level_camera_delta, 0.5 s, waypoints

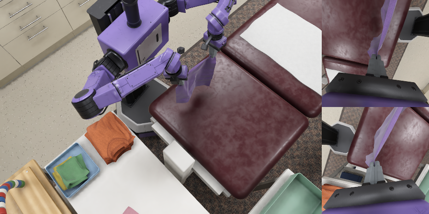R 57 957 539, 26 96 10, 95 -24 -20, 3. L 213 958 685, 7 99 -8, -68 11 73, 2. Base. Camera 2024, -3 92 40, 100 4 0

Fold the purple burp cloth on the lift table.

R470500530509500508503 L472500530510500508498 B500500500
